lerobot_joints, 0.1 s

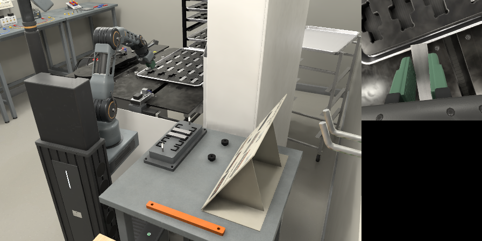R joints -7 21 93 -21 37 37, 623 27 1025, 51 -15 -84, -29 -96 -1, 21. Torso joints 448. Base. Camera -981 -821 1660, 80 34 -49, 37 -93 -3
{"j1.pos": -6.8, "j2.pos": 21.5, "j3.pos": 93.1, "j4.pos": -20.6, "j5.pos": 37.0, "j6.pos": 37.2, "grip.pos": 22, "t1.pos": 448.3, "forward.pos": 0.0, "left.pos": 0.0, "turn_left.pos": 0.0}

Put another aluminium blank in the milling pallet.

{"j1.pos": -3.3, "j2.pos": 15.6, "j3.pos": 101.1, "j4.pos": -23.7, "j5.pos": 36.2, "j6.pos": 42.1, "grip.pos": 10, "t1.pos": 448.4, "forward.pos": -0.1, "left.pos": 0.0, "turn_left.pos": 0.0}
